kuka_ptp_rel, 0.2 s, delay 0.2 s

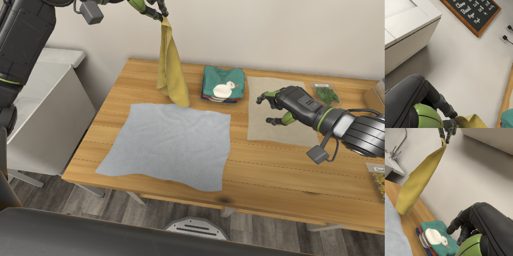R joints 60 75 -76 130 31 -18 45, 445 -149 1030, 40 37 -84, 61 57 55, 28, tips 15 17 124, 16 76 125, 6 43 75, -10 40 66, -21 39 60. L joints 64 49 -35 103 83 -53 -12, 566 152 1215, 47 -37 -80, -48 66 -59, 0, tips 15 -37 126, 18 -50 125, 7 -45 64, -10 -43 57, -22 -42 51. Torso joints 469. Base. Head 8 56. Camera 93 10 1425, 55 8 -83, 14 -99 0

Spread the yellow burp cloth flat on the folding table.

R: PTP_REL {A1 -2.36, A2 1.09, A3 1.44, A4 1.30, A5 -2.63, A6 2.32, A7 1.33}
R: GRIP(27.9)
L: PTP_REL {A1 0.10, A2 -0.11, A3 0.16, A4 4.01, A5 -3.83, A6 0.34, A7 6.68}
